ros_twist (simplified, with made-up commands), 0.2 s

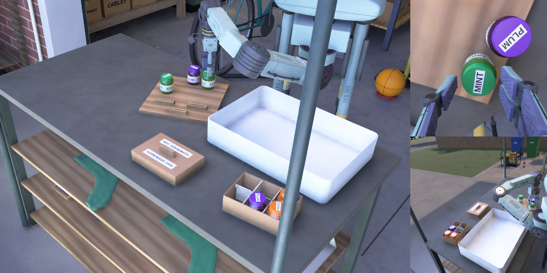R 221 -412 99, 0 0 -100, -92 -38 0, 57. Base. Camera 1828 72 957, -78 -24 -58, -31 95 3

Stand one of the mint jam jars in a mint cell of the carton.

twist: {linear: {x: 0.002, y: 0.001, z: -0.035}, angular: {x: 0.00, y: 0.00, z: 0.00}}
gripper: {position: 0.036}
cmd_vel: {linear: {x: 0.000, y: 0.000}, angular: {z: 0.00}}
